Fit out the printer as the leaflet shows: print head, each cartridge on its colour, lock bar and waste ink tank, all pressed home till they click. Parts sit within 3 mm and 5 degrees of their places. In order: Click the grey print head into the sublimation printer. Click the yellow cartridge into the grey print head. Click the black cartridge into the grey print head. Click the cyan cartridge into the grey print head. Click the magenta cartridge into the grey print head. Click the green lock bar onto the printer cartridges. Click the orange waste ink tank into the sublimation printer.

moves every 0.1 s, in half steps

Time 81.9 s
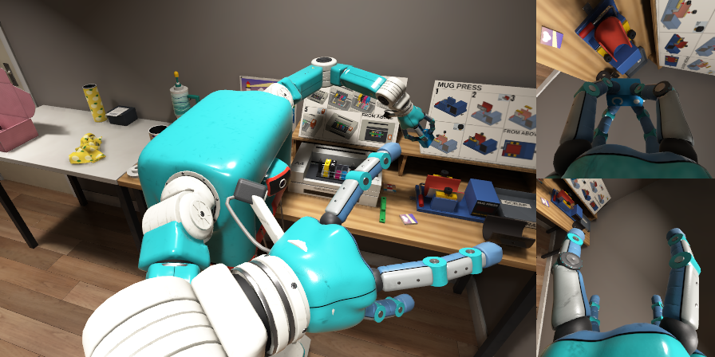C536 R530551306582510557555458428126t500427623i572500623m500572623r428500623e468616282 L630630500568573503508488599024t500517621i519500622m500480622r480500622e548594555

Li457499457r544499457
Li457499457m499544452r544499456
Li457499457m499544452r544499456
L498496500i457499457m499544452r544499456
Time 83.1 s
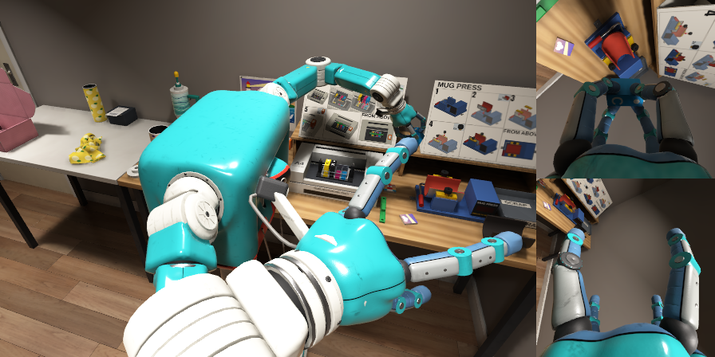C536 R533551307580510559557458429126t500427623i572500623m500572623r428500623e472616282 L625632501562578504505491599024t500517621i519500622m500481622r480500622e547594556

L438514462490490539500i457498457m499544452r544498456
R498498500 L429520454488488543500i457498457m499544452r543498457
L419526451486486540500i457498457m499544452r543498457
L403530453485484532500i457498457m499544452r543498457
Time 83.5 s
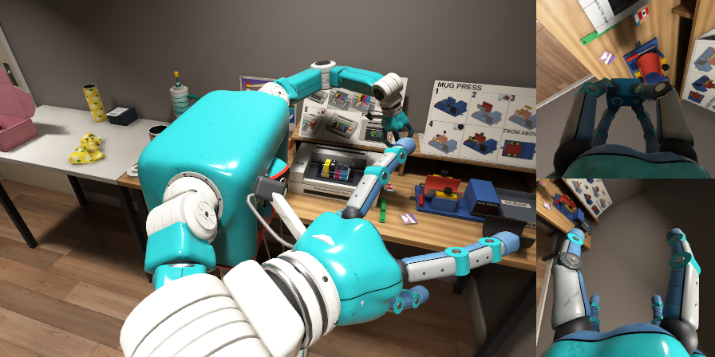C536 R532552307580510558557458429126t500427623i572500623m500572623r428500623e471616282 L609637491536593500497501600024t500518621i519500622m500480622r480500622e552597552

L404528467490484521500i457498457m499544452r543498457
L431520491495486511500i457498457m499544452r543498457
L457512508496490502500i457498457m499544452r543498457
L465510513498494500500t500471479i457498457m499544452r543498457
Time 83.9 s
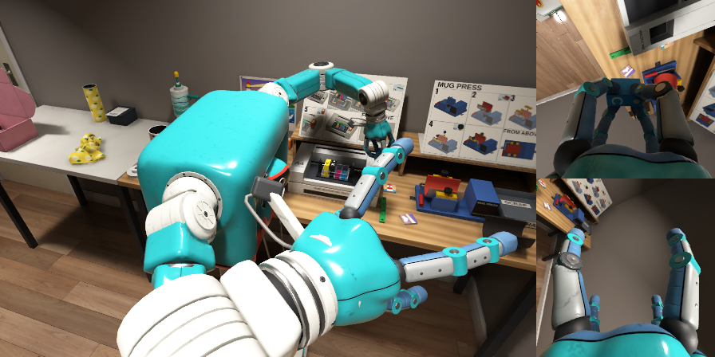C536 R532551307580510558557458429126t500427623i572500623m500572623r428500623e471616282 L593642488527596498486506599024t500518621i519500622m500480622r480500622e549597554

L465510511498494502500i457498457m499544452r543498457e479518514
L465510511498494502500i457498457m499544452r543498457e484574505
L466510519500492502500i457498457m499544452r543498456e480598504
L473510557502486502500i457498457m499544452r543498456e449548529
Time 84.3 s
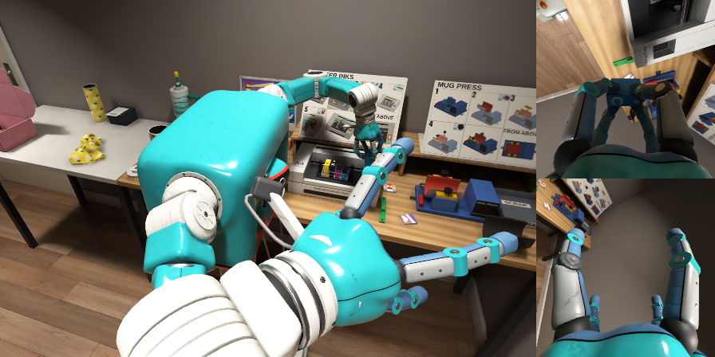C536 R532551307580510558557458429126t500427623i572500623m500572623r428500623e471616282 L585645491526597499481506598024t500518621i519500622m500480622r480500622e545609557

L476510591504482502500i457498457m499544452r543498456e419480552
L480512604502480504500i457498457m499543452r543498457e407462553
L488518604501482508500i457498457m499543452r543498456e413484540
L493526599499482512500i457498457m499543452r543498456e424506529
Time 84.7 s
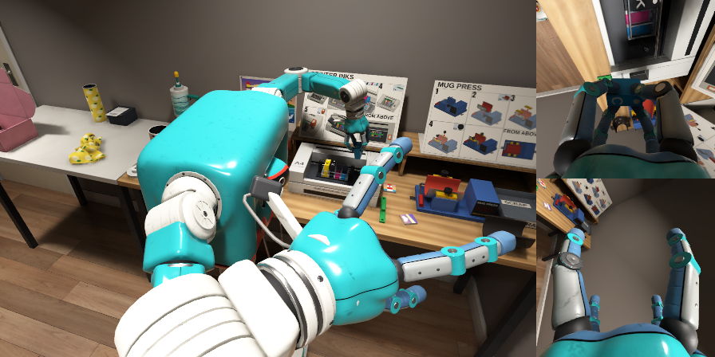C536 R532551307581510558557458429126t500427623i572500623m500572623r428500623e471616282 L582648512523597504468504595024t500518621i519500622m500480622r480500622e526606567

L492540587496482518500i457498457m499543452r543498456
L491550569494484525500i457498456m499543451r543498456
L490548543496488522500i457498456m499543451r543498456
L492540521498492518500i457498456m499543451r543498456
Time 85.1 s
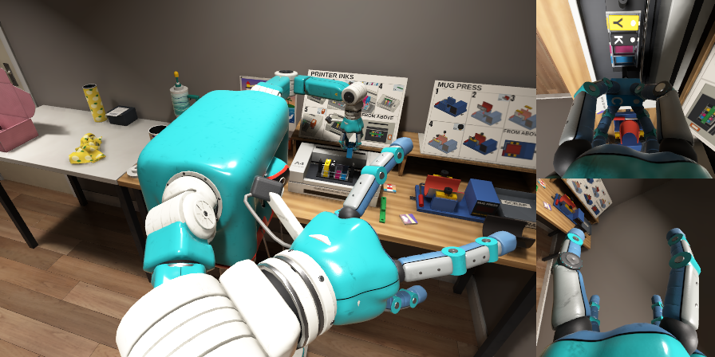C536 R532551307581510558557458429126t500427623i572500623m500572623r428500623e471616282 L580658527507600501457502590024t500518621i519500622m500480622r480500622e518610569

L495528509497494512500i457498456m499543451r543498456
L496518504499496506500i457498457m499543451r543498456
Li457498457m499543451r543498456
L498500500i457498457m499543451r543498456
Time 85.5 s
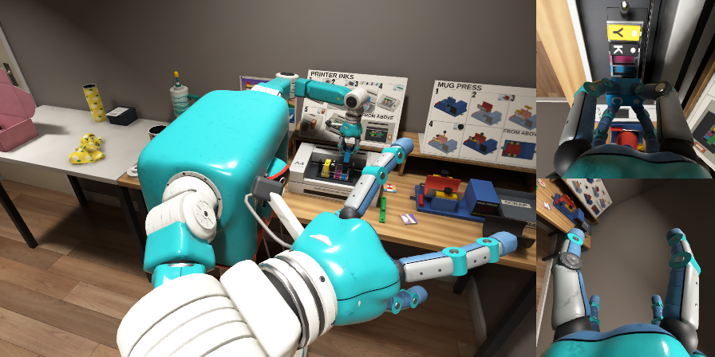C536 R532551307581510558557458429126t500427623i572500623m500572623r428500623e471616282 L579663528501600500454500589024t500518621i519500622m500480622r480500622e518612569

L500498500500500500500i457498457m499543451r543498456
Li457498457m499543451r543498456
Li457498456m499543451r543498456
Li457498457m499543451r544498456
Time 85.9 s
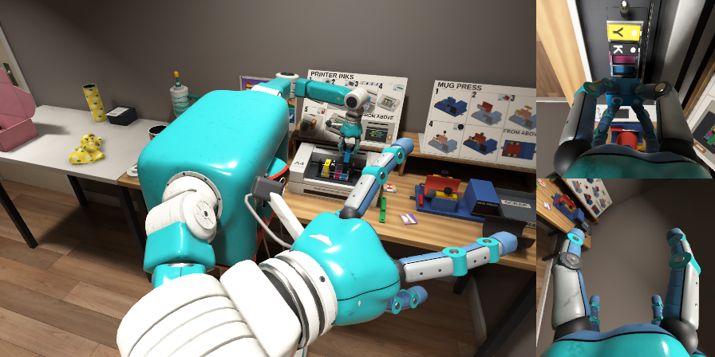C536 R532551307581510558557458429126t500427623i572500623m500572623r428500623e471616282 L579663528500600500454500589024t500518621i519500622m500480622r480500622e518612569

L498498500i457498457m499543451r544498456
L496504498498502498500i457498457m499543451r544498456
L494510497496502496500i457498457m499543451r544498456
L494516499494502499500t500471480i457498457m499543451r544498456
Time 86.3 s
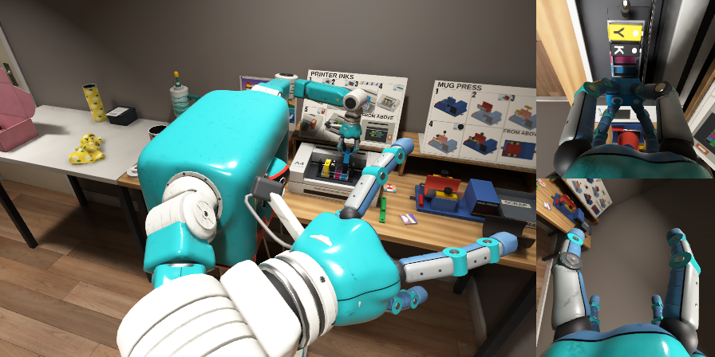C536 R532551307581510558557458429126t500427623i572500623m500572623r428500623e471616282 L578665528502600499455502589024t500518621i519500622m500480622r480500622e517613569

L494524499496504498500i457498457m499543451r544498456
L496532498i457498457m499543451r543498456
L498534498i457498457m499543451r543498456
L500530500i457498457m499543451r543498456
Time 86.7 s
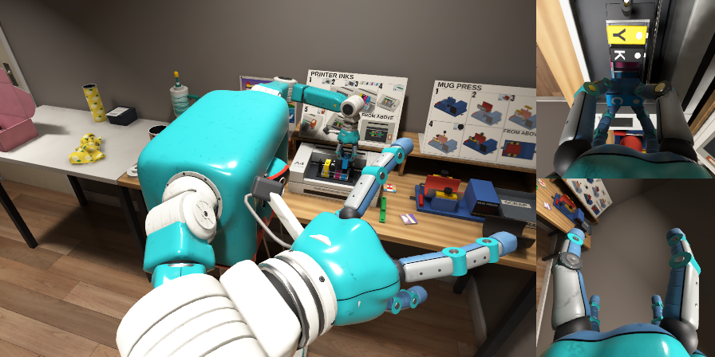C536 R532551307581510558557458429126t500427623i572500623m500572623r428500623e471616282 L578672527502600497456504590024t500518621i519500622m500481622r480500622e516616568

L500526500i457498457m499543451r543498456
L500518502i457498457m499543451r543498456
L500512504i457498457m499543451r543498456
L498510502i457498457m499543451r543498456
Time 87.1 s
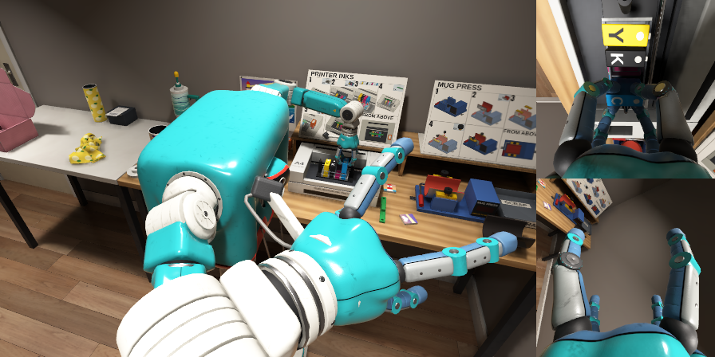C536 R532551307581510558557458429126t500427623i572500623m500572623r428500623e471616282 L578676528502600497456504590024t500518621i519500622m500481622r480500622e515619568

L498508500i457498457m499543451r543498456
L498510500i457498457m499543451r543498456
L498510500i457498457m499543451r543498456
Li457498457m499543451r543498456
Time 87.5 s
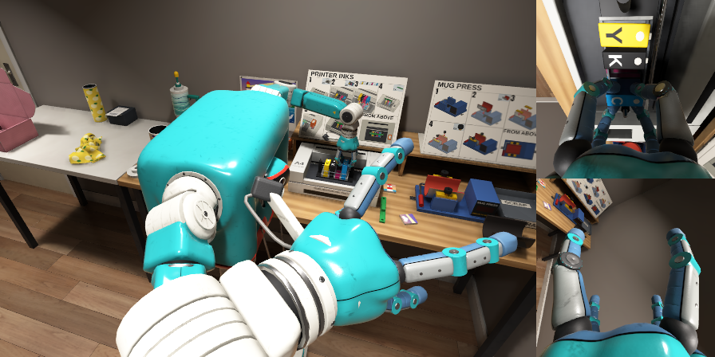C536 R532551307581510558557458429126t500427623i572500623m500572623r428500623e471616282 L578678528503600497456504590024t500518621i519500622m500480622r480500622e515620568

Li457498457m499543451r544498456
Li457498457m499543451r544498456
Li457498457m499543451r544498456
L496504500i457498457m499543451r544498456
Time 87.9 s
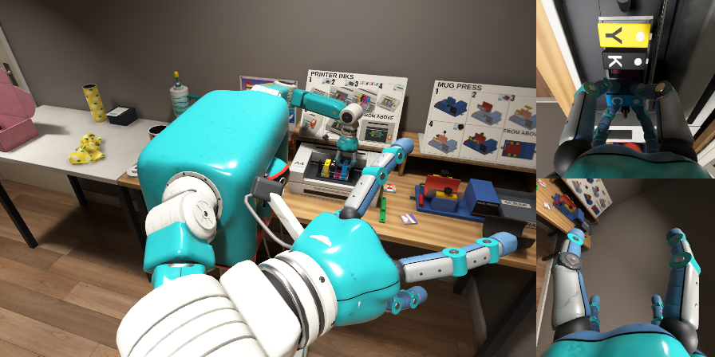C536 R532551307581510558557458429126t500427623i572500623m500572623r428500623e471616282 L578679528503600497456504590024t500518621i519500622m500480622r480500622e515620568

L496508500i457498457m499543451r544498456
L496514500i457498457m499543451r544498456
L496516500i457498457m499543451r544498456
L496518500i457498457m499543451r544498456
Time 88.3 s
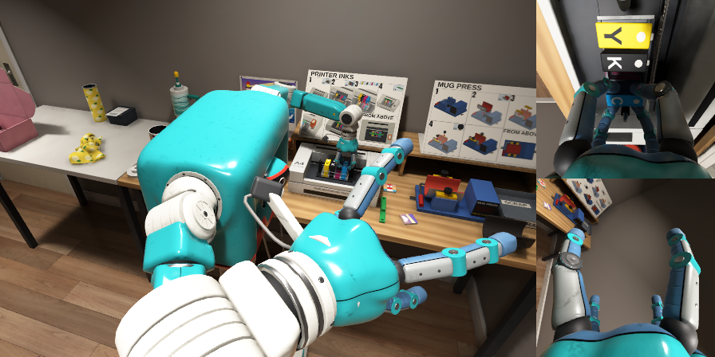C536 R532551307581510558557458429126t500427623i572500623m500572623r428500623e471616282 L578680528503600497456504590024t500518621i519500622m500480622r480500622e515621567

L496522500i457498457m499543451r544498456
L496522500i457498457m499543451r544498456
L496518500t500468473m500543456r543500457
hold
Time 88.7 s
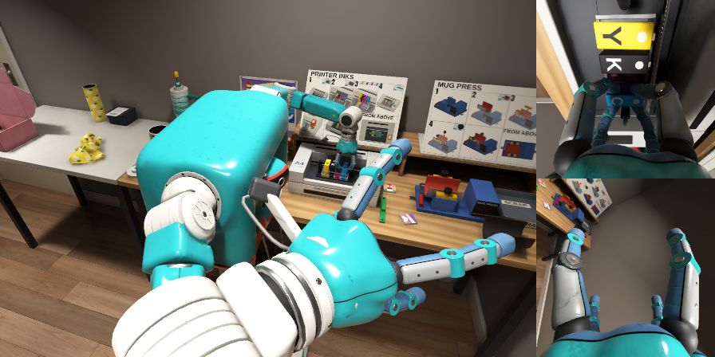C536 R531551307581510558557458429126t500427623i572500623m500572623r428500623e471616282 L578681528503600497456504590024t500517621i519500622m500480622r480500622e515622567

hold
L498508500
L498500500500500500500t500475482i463500471m500538470r537500471
R502496502 L498498500t500491495i485500493m500515493r515500493
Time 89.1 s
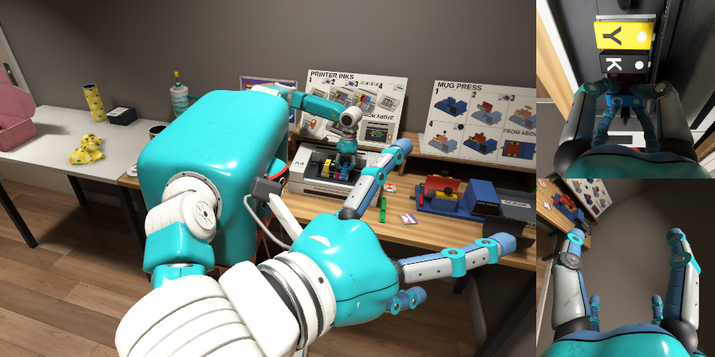C536 R532552307581510558557458429126t500427623i572500623m500572623r428500623e471616282 L578681528503600497456504590024t500517621i519500622m500480622r480500622e515621567

Lt500501500i501500500m500499500r499500500
Lt500502500i502500500m500498500r498500500
Lt500502500i503500500m500497500r497500500
Lt500502500i503500500
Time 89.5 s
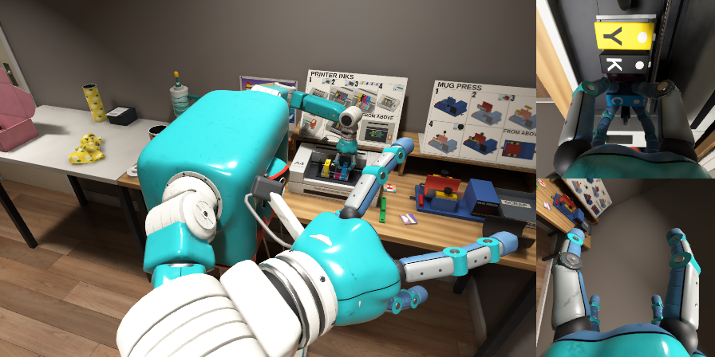C536 R532551307581510558557458429126t500427623i572500623m500572623r428500623e471616282 L578681528503600497456504590030t500521621i522500622m500478623r477500622e515621567

Lm500498500r498500500
Lt500501500
L498496500
L500486500
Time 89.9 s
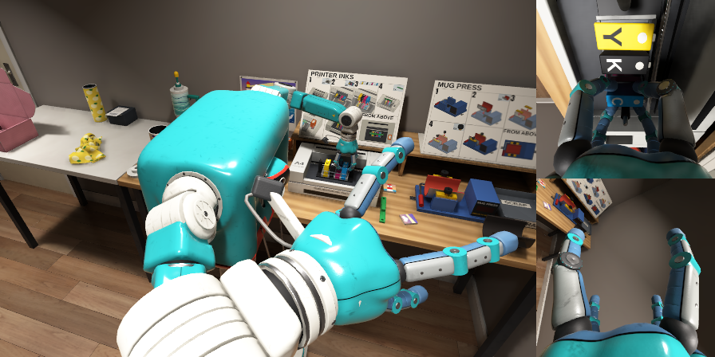C536 R532551307581510558557458429126t500427623i572500623m500572623r428500623e471616282 L578681528503600497456504590033t500522621i524500622m500476623r475500622e515621567

L500472500t500504500i504500500m500496500r497500500
L500452502t500511501i511500500m500489500r490500500
L498432504t500511501
L489410511502506498500t500508501i508500501r493500501
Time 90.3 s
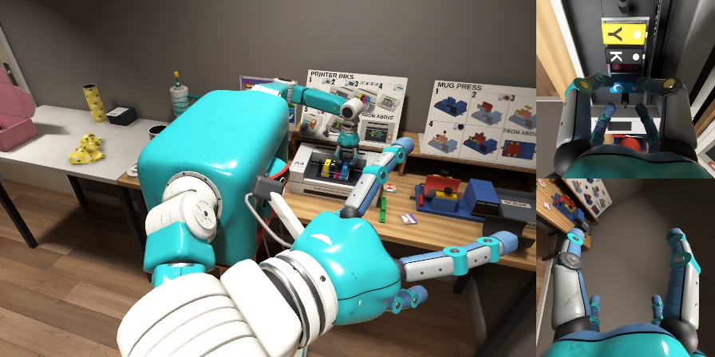C536 R532551307581510558557458429126t500427623i572500623m500572623r428500623e471616282 L578672528503600497456504590050t500531622i531500622m500468623r468500622e515616569

L476398522504514498500t500504501r496500501e473454515
L454412541506524495500e443480513
L435436558509534493500t500501500r499500500e411508513
L426460569515540493500t500501500e400520505
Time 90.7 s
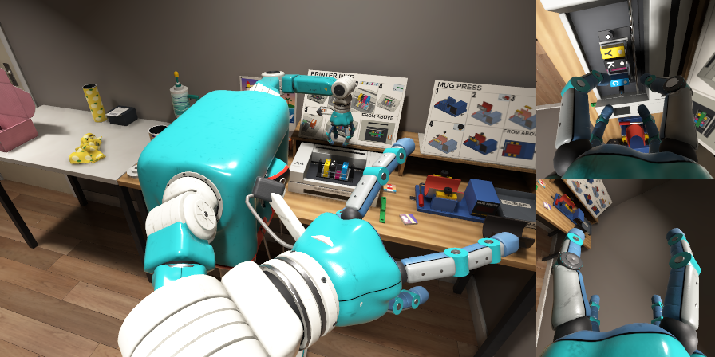C536 R532551307581510558557458429126t500427623i572500623m500572623r428500623e471616282 L569653536508600500473502596057t500535623i535500623m500465623r465500623e503611572

L422476572520544494500e395520498
L424488569524546496500
L424494569526546498500
L424496569526544504500
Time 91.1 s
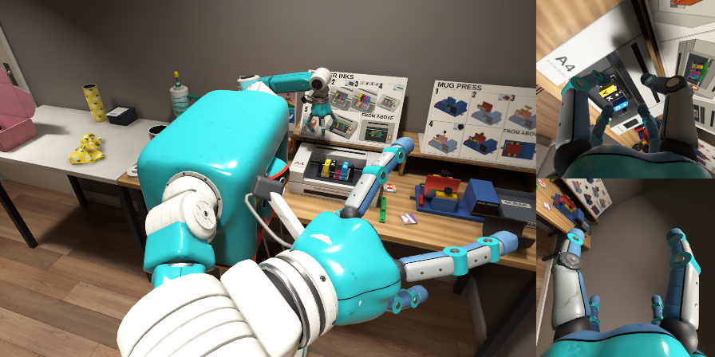C536 R532551307581510558557458429126t500427623i572500623m500572623r428500623e471616282 L553650552514598513507486599058t500535623i535500623m500465623r465500623e479615570

L424498569525544508500
L424498569519546512500e411500468
L424498569514546519500e418510466
L424498571512546521500e430516462
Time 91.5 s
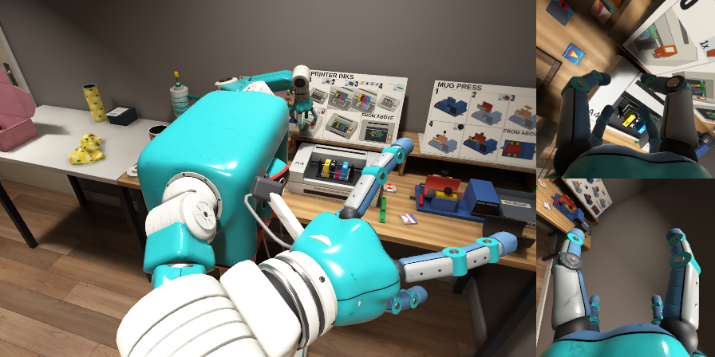C536 R532551307581510558557458429126t500427623i572500623m500572623r428500623e471616282 L536650568512596523541474587058t500535623i535500623m500465623r465500623e459615563

L424500571510548521500e440516462
L422500570508548521500e448522461
L422498570508546521500e458520464
L424500571506546522500e463514467
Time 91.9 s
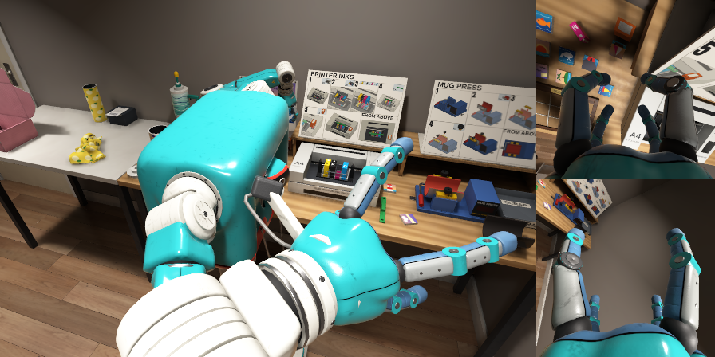C536 R532551307581510558557458429126t500427623i572500623m500572623r428500623e471616282 L519650583507596526572477565058t500535623i535500623m500465623r465500623e448619554

L424502571504548522500e471514471
L424506569500548520500e480516476
L426514569496546518500e484508483
L430526567490546517500e493508491
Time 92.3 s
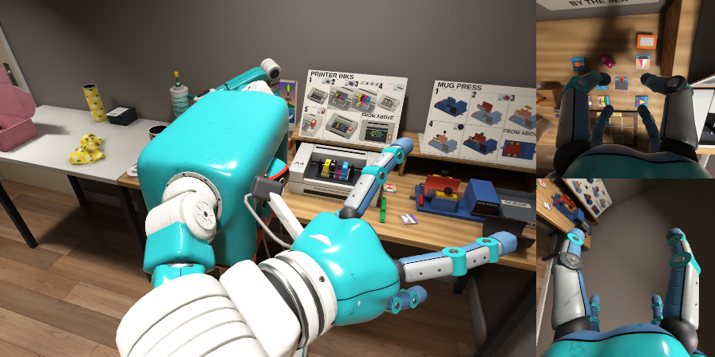C536 R532551307581510558557458429126t500427623i572500623m500572623r428500623e471616282 L503652599502597525593489536058t500535623i535500623m500465623r465500623e443622549

L436540562483548516500e504508500
L445556553479548512500e509506505
L454570545479548508500e513502511
L467576531480544506500e515506509
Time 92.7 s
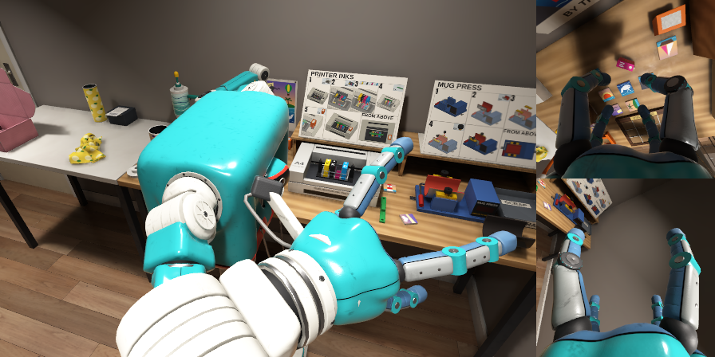C536 R532551307581510558557458429126t500427623i572500623m500572623r428500623e471616282 L490664611500599510600500501058t500535623i535500623m500465623r465500623e444623550

L480572518484540504500e517512508
L489562511488532501500
L494548505492524501500
L498530500496516500500
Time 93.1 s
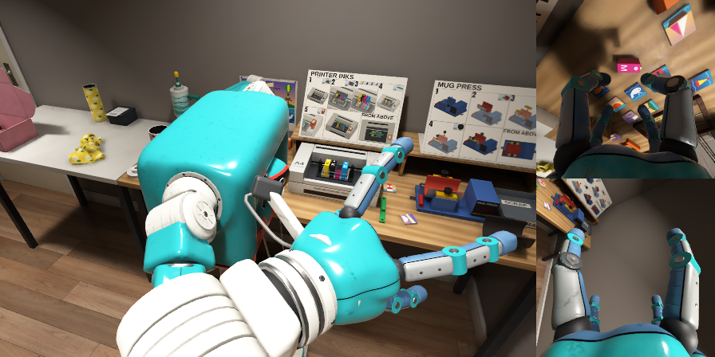C536 R532551307581510558557458429126t500427623i572500623m500572623r428500623e471616282 L487678614500600501597501477058t500535623i535500623m500465623r465500623e448625552

L500518500498510498500
L500510500498506500500
hold
hold
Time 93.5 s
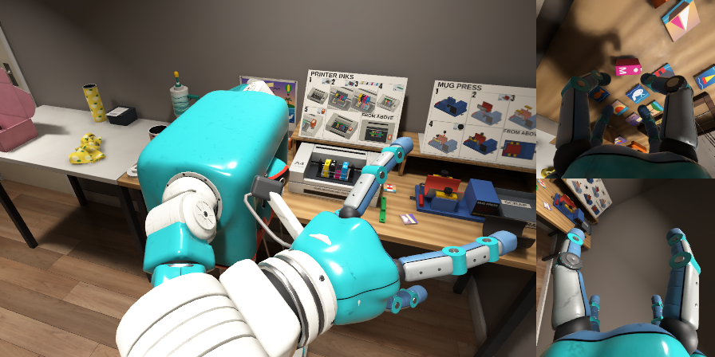C536 R532551307581510558557458429126t500427623i572500623m500572623r428500623e471616282 L487681614500600500596500472058t500535623i535500623m500465623r465500623e449626552

hold
L506508501502498498500
L512520503502496498500
L514534503500494500500
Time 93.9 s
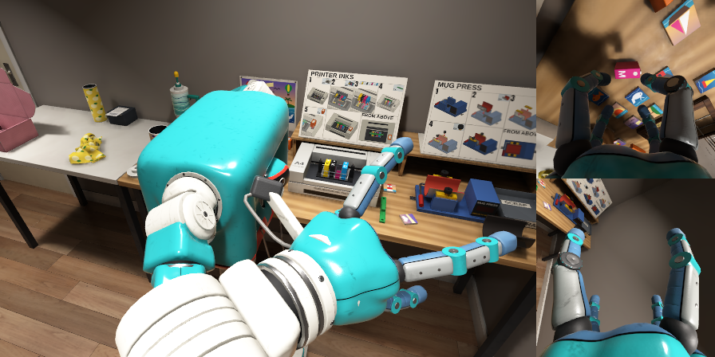C536 R532551307581510558557458429126t500427623i572500623m500572623r428500623e471616282 L488684614501600500596500473058t500535623i535500623m500465623r465500623e449627552

L514542501
L512544501500498500500e518528496
L506542501
L502532500500498500500
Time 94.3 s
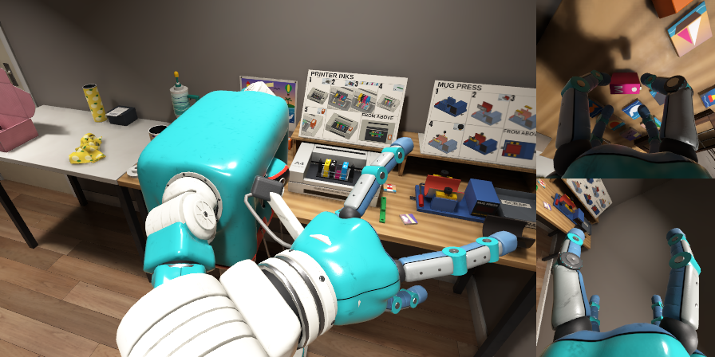C536 R532551307581510558557458429126t500427623i572500623m500572623r428500623e471616282 L491692614500600500597500475058t500535623i535500623m500465623r465500623e453633552

L500522500t500496500i496500500m500504500r504500500
L500514500t500495499i492500498m500507498r508500498
L500508500t500484495i476500492m500523492r523500492
Lt500494500i494500500m500505500r505500500
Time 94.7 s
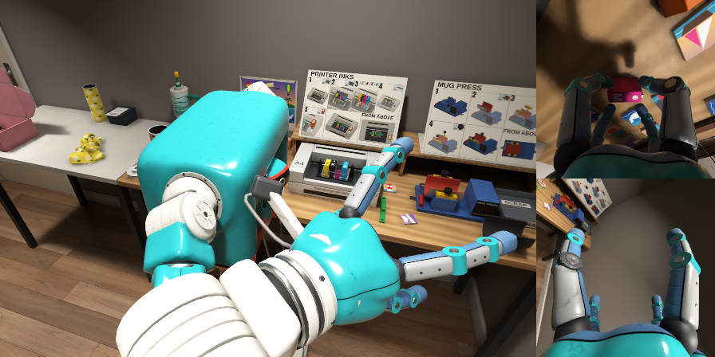C536 R532551307581510558557458429126t500427623i572500623m500572623r428500623e471616282 L491697615500600500597500476042t500528622i526500621m500473621r474500621e455634552

L500500500t500492501i492500502m500507502r507500502
L500502500t500494503i507500504m500492504r497500504
Lt500493500i499500500m500500501r501500500
Lt500487492i477500487m500523487r523500487
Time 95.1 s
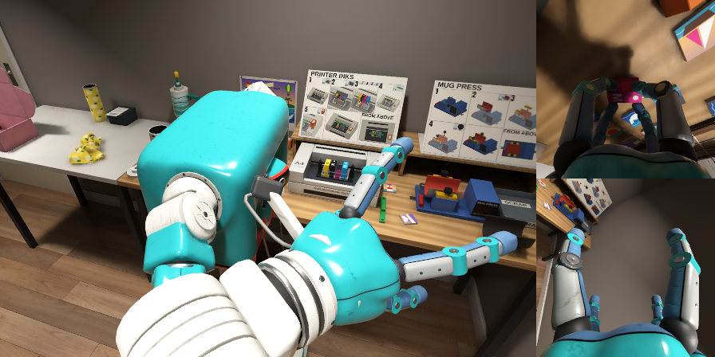C536 R532551307581510558557458429126t500427623i572500623m500572623r428500623e471616282 L491698615500600500597500476033t500520623i524500623m500474623r477500623e455634552

Lt500476481i460500469m500541470r540500469
Lt500470474i458500460m500543461r544500458
Lt500473479i461500465m500540466r541500463
L500496500t500479486i466500474m500536474r537500471
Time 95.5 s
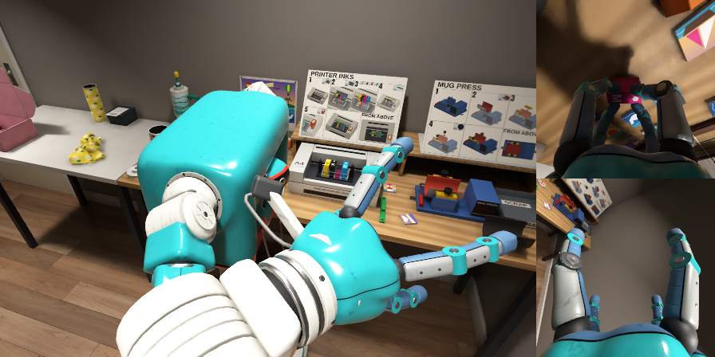C536 R532551307581510558557458429126t500427623i572500623m500572623r428500623e471616282 L491698615500600500597500476025t500517620i518500621m500479621r479500621e455634552

L500486500t500482488i468500477m499533477r534500475
L500472500m499533477
L502450502m499533477
L500426502502496500500e484474504
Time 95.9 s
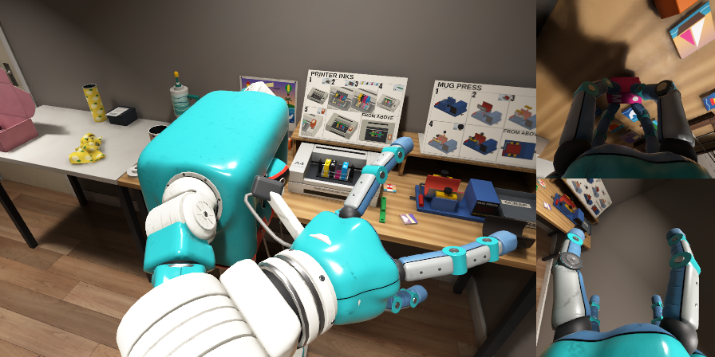C536 R532551307581510558557458429126t500427623i572500623m500572623r428500623e471616282 L491692615500600500597500476026t500518620i519500621m500479621r480500621e453632553

L502402498504488500500e478466502
L503386494506480499500e476460502
L515386485510470499500m499533477e476466498
L526396473516462498500t500480487i467500475m499535475r536500473e480476496
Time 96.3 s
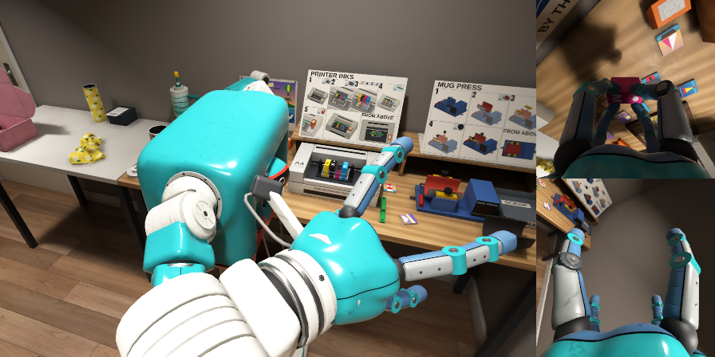C536 R532551307581510558557458429126t500427623i572500623m500572623r428500623e471616282 L492669613500600505600500491026t500518620i518500621m500479621r480500621e448624553

L538412460520456494500t500477484i463500469m499538469r539500467e483490492
L549426449519452492500t500474481i460500464m499541464r542500461e493508491
L558446438519450488500t500473479i459500461m499542461r543500459e503520494
L568462431517450484500t500476483i462500467m498539467r540500465e514528497
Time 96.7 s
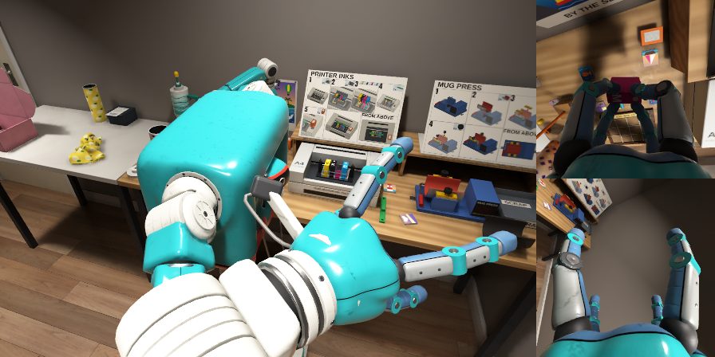C536 R532551307581510558557458429126t500427623i572500623m500572623r428500623e471616282 L503653602502598520597493525025t500517620i519500621m500479621r480500621e446625551

L571476427510450483500t500479486i465500472m498536472r537500470e528536503
L573486425504450482500t500481488i466500475m498535475r535500473e533526511
L573492425498452480500t500482489i468500477m498533477r534500475e524498520
L573496425494452480500m498533477e529486527
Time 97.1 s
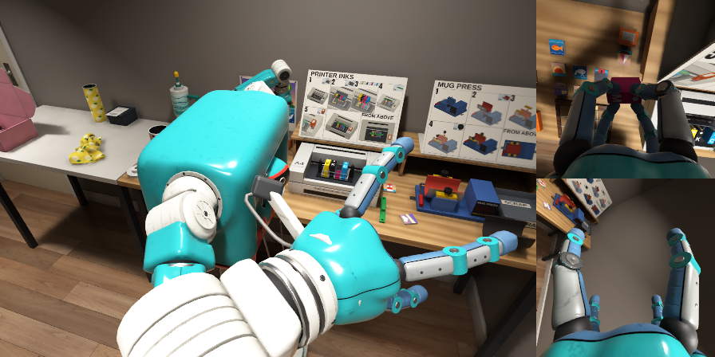C536 R532551307581510558557458429126t500427623i572500623m500572623r428500623e471616282 L519650586506596526579479558026t500518620i519500621m500479621r480500621e452629553

L573498423492450481500t500479486i465500472m498536472r537500470e535482533
L575498423490450479500t500482489i468500477m497533477r534500475e544474536
L575498425490450479500t499479486i465500472m498536472r537500470e550474537
L573498425488450481500t499476483i462500466m498539466r540500464e560478537
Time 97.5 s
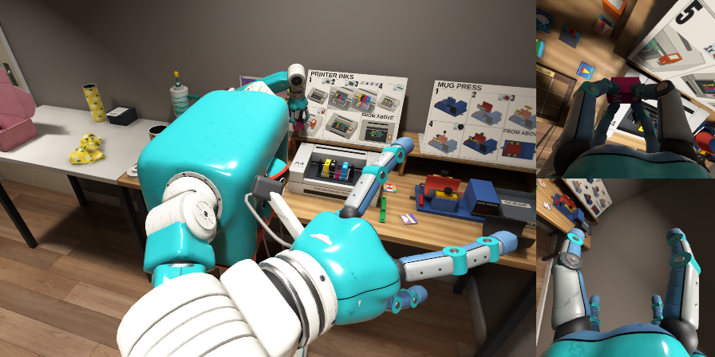C536 R532551307581510558557458429126t500427623i572500623m500572623r428500623e471616282 L535650569511597523549475583026t500518620i519500621m500479621r480500621e461624561

L573498425486452483500t499473480i459500461m498542461r542500459e570474538
L573498425485452485500m498542461e580468537
L573498427481450490500m498542461r542500458e592464533
L571500427478450496500m498542461e597456529
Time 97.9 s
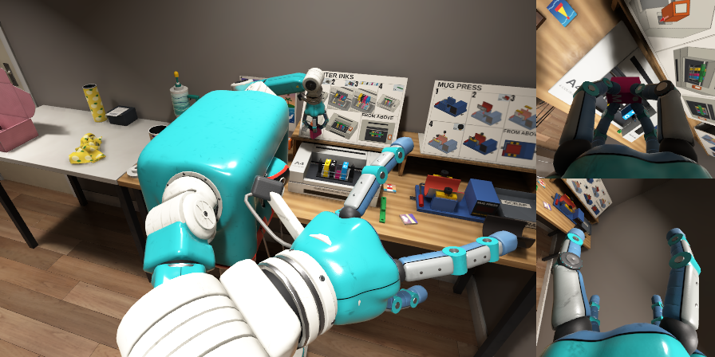C536 R532551307581510558557458429126t500427623i572500623m500572623r428500623e471616282 L549650554514598517518480596025t500518620i519500621m500479621r480500621e479617569

L573506427476452502500m498542461e607448522
L572512429478452506500m498542461r542500459e610452512
L564520436483454508500t499473480m498542461
L555526445489458507500t499473480m498542460r542500458
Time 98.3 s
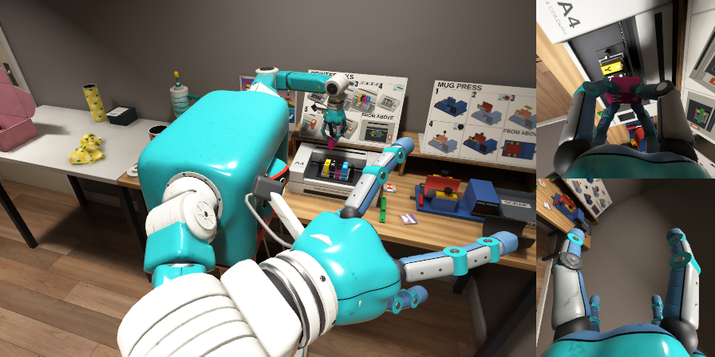C536 R532551307581510558557458429126t500427623i572500623m500572623r428500623e471616282 L566653536505600505478497598025t500518620i519500621m500479621r480500621e502606572

L539530462493466507500t499473480m498542460
L522532478494474505500t499473480m498542460e537506492
L511526489496484502500t499473480m498542460
L504518496498490500500t499475483i461501465m497540464r541500463
